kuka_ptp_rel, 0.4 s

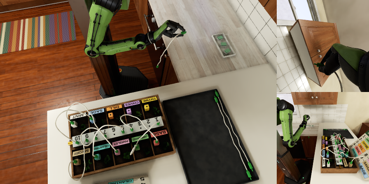R joints -29 5 137 12 -24, 419 -169 1242, 98 -21 -5, 14 41 90, 2, tips 15 33 124, 16 56 125, 6 45 63, -10 43 56. Torso joints 873. Base. Camera 294 -851 1934, -7 43 -90, 99 12 -2

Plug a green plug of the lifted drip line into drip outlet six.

PTP_REL {A1 -10.40, A2 1.77, A3 0.05, A4 -0.16, A5 0.54}
GRIP(0.0)
